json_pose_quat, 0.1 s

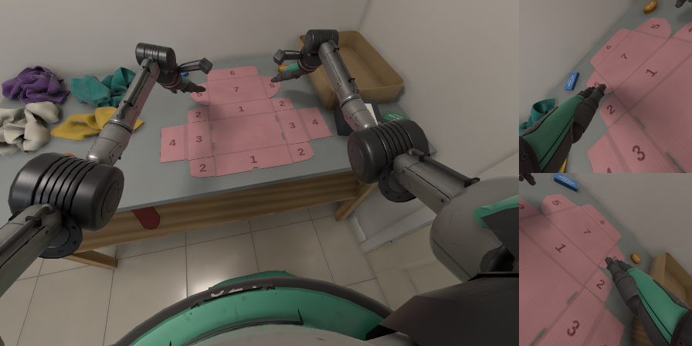R 672 -248 852, -18 -2 -98, 97 15 -18, 29, tips 55 104 74, 27 143 97, 4 153 102, -17 144 98, -39 120 89. L 668 86 850, -18 3 -98, -97 13 19, 29, tips 56 -104 74, 27 -143 97, 4 -153 102, -17 -145 97, -39 -121 88. Base. Camera 108 -15 1322, 52 -12 -85, -20 -98 2
{"right": {"position": [0.672, -0.248, 0.852], "rotation": [0.062, -0.650, -0.755, 0.065], "gripper": 0.029, "thumb": [0.055, 0.104, 0.074], "index": [0.027, 0.143, 0.097], "middle": [0.004, 0.153, 0.102], "ring": [-0.017, 0.144, 0.098], "little": [-0.039, 0.120, 0.089]}, "left": {"position": [0.668, 0.086, 0.850], "rotation": [0.059, 0.657, -0.748, -0.072], "gripper": 0.029, "thumb": [0.056, -0.104, 0.074], "index": [0.027, -0.143, 0.097], "middle": [0.004, -0.153, 0.102], "ring": [-0.017, -0.145, 0.097], "little": [-0.039, -0.121, 0.088]}, "base": [0.000, 0.000, 0.000]}

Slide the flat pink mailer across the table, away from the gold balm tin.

{"right": {"position": [0.672, -0.248, 0.834], "index": [0.026, 0.143, 0.097], "middle": [0.004, 0.154, 0.102], "ring": [-0.017, 0.145, 0.098], "little": [-0.040, 0.122, 0.086]}, "left": {"position": [0.669, 0.086, 0.834], "rotation": [0.060, 0.657, -0.748, -0.073], "middle": [0.005, -0.153, 0.102], "ring": [-0.018, -0.144, 0.098], "little": [-0.040, -0.123, 0.085]}}
